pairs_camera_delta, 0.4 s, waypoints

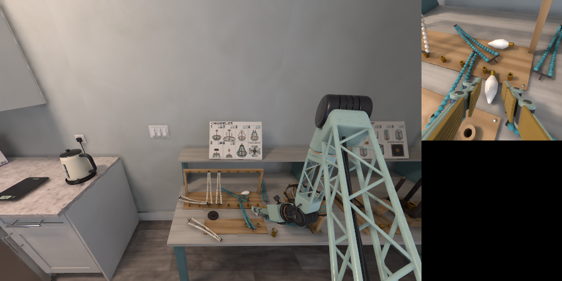R 328 466 954, -30 35 88, 95 4 31, 44. Base. Camera 881, 0 -91 -42

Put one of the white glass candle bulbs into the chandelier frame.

position x=-13 y=+14 z=+37 rotation rx=+0.1 ry=+0.4 rz=+0.4 | base forward=+0 left=+0 turn_left=+0.0
